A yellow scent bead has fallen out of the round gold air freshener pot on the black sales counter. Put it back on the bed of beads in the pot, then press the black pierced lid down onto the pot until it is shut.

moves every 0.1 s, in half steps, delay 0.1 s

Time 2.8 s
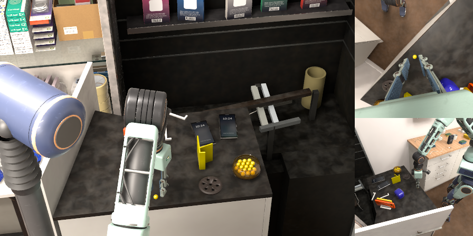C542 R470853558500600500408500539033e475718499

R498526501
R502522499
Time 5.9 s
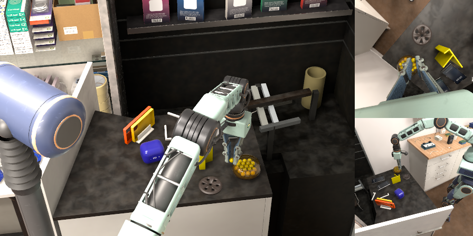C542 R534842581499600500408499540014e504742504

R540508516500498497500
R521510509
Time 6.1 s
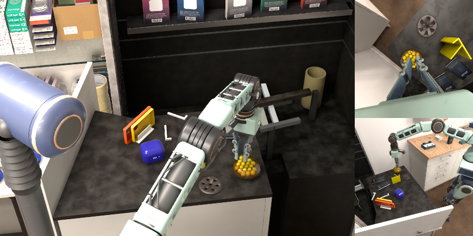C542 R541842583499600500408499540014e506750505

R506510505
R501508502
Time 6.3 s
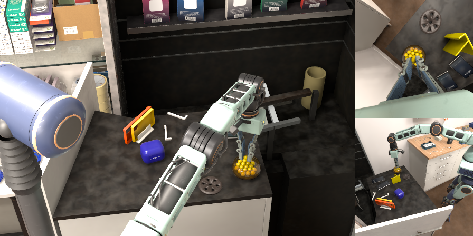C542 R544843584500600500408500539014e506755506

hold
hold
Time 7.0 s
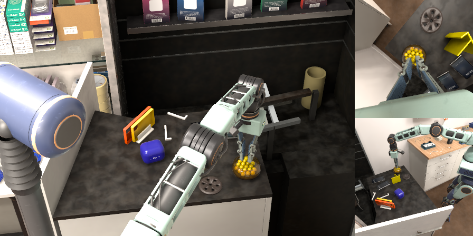C542 R544845584500600500408500539014e507756507

R502528499
R500520500
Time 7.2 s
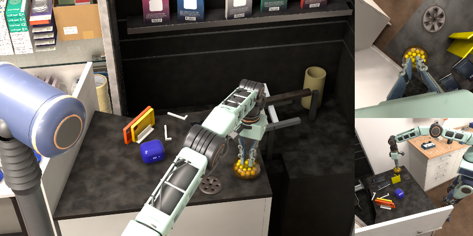C542 R545849583500600500408500539014e507757507

R500514500
R500506500
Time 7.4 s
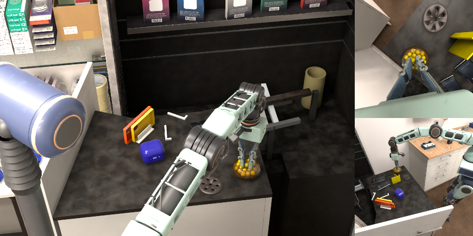C542 R545852583500600500408500539014e507758507

R498502501500500500510
R500500500500500500506
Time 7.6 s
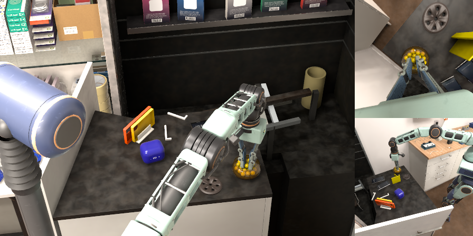C542 R545852583500600500408500539014e507759507

R500500500
hold
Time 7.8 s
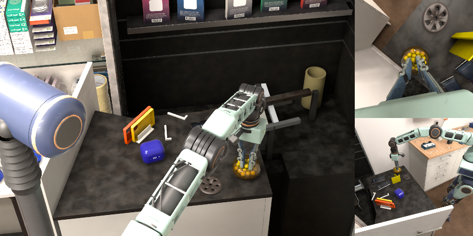C542 R544852583500600500408500539020e507759507

R500496500
R500482500
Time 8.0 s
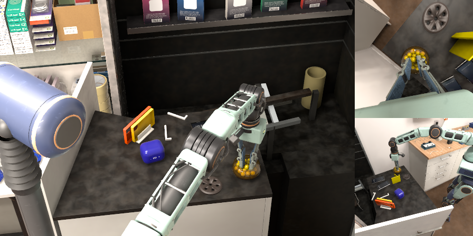C542 R545852583500600500408500539020e507759507

R500464500
R492450496
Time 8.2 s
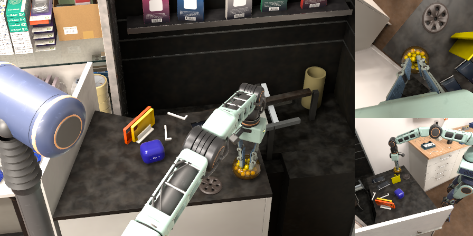C542 R545851583500600500408500539020e507758507

R481448491500500500540
R456462482500502500540
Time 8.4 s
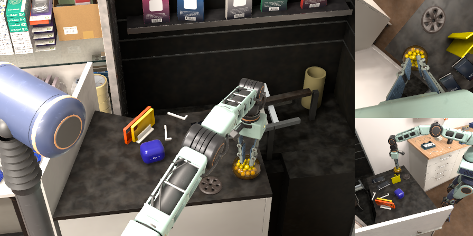C542 R544846583500600500408500539020e507754506

R429484469498502501540
R413500463498500501540
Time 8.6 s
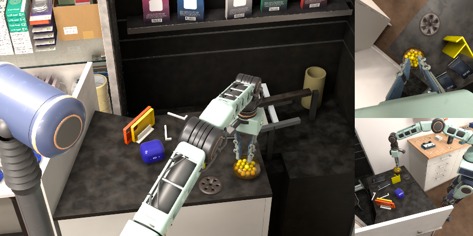C542 R540841582500600500408500539030e505746504

R414508460500500500540
R415520462500500500538
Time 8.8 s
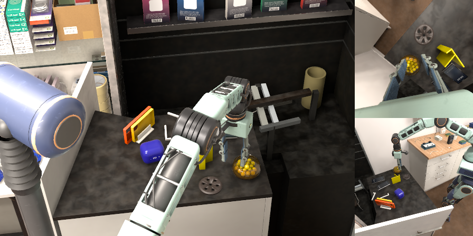C542 R531841578500600500408500540057e502737502

R425530467
R453546479
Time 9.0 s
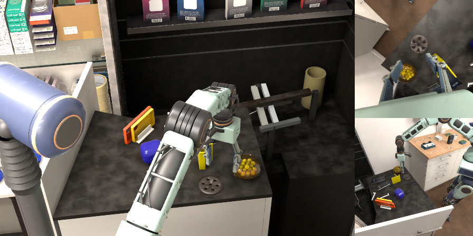C542 R521843573501600501408501540085e498730500

R478556489
R492552496
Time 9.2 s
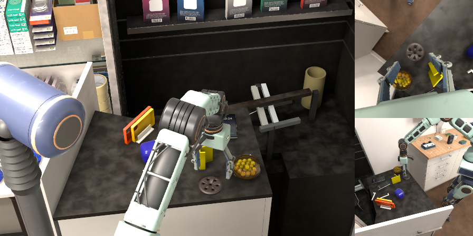C542 R515847571501600500408501539095e496728500

R497536500
R500520500
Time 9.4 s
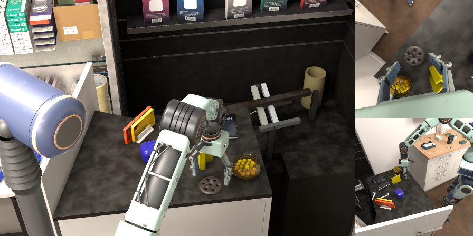C542 R514853570501600500408501539095e496731501

R500514500
R500506500
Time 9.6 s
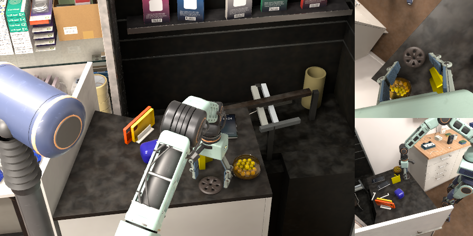C542 R514856570500600500408500539095e496733502

R500502500
hold
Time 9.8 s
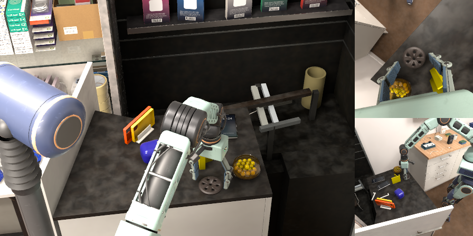C542 R514857570500600500408500539095e496733502

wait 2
R500510500
R499520498
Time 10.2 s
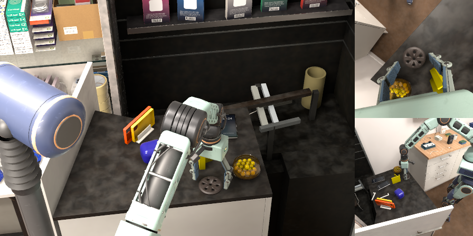C542 R514857570500600500408500539095e496733502

R499520498
R497514500
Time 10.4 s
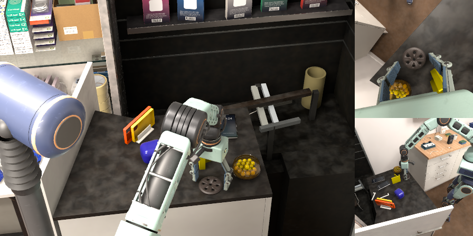C542 R514859570500600500408500539095e497734503

hold
hold
